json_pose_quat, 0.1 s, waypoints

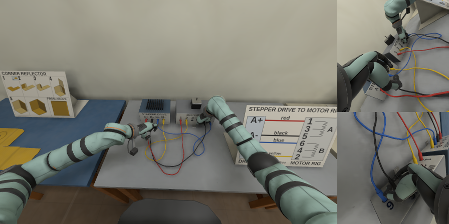R 571 -200 38, 32 -44 -84, 0 89 -46, 8, tips 17 25 91, 15 53 92, 6 38 54. L 430 97 113, 22 -20 -95, -72 63 -30, 14, tips 14 -21 90, 14 -58 92, 5 -36 62. Base. Camera 106 4 599, 70 3 -71, 4 -100 0
{"right": {"position": [0.571, -0.200, 0.038], "rotation": [0.157, -0.039, 0.958, -0.236], "gripper": 0.008, "thumb": [0.017, 0.025, 0.091], "index": [0.015, 0.053, 0.092], "middle": [0.006, 0.038, 0.054]}, "left": {"position": [0.430, 0.097, 0.113], "rotation": [0.059, -0.410, 0.900, -0.139], "gripper": 0.014, "thumb": [0.014, -0.021, 0.090], "index": [0.014, -0.058, 0.092], "middle": [0.005, -0.036, 0.062]}, "base": [0.000, 0.000, 0.000]}

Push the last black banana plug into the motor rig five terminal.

{"right": {"rotation": [0.155, -0.037, 0.959, -0.236], "gripper": 0.009, "thumb": [0.015, 0.025, 0.091], "index": [0.014, 0.055, 0.092], "middle": [0.006, 0.037, 0.061]}, "left": {"position": [0.429, 0.096, 0.112], "rotation": [0.058, -0.406, 0.901, -0.138], "gripper": 0.013, "index": [0.014, -0.057, 0.091]}, "base": [0.001, -0.001, 0.000]}
